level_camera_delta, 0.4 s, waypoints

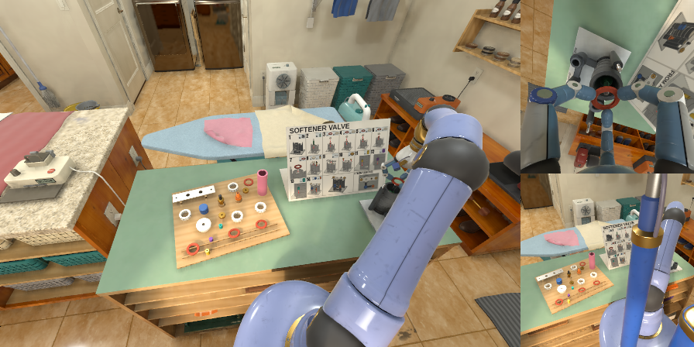R 478 584 525, -1 100 -1, -3 1 100, 34, tips 0 -26 132, 22 12 133, -21 12 132. Base. Camera 750, 0 72 69, 100 0 0

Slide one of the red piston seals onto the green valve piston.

R502505501501500499497t500501499i499499499m502499499
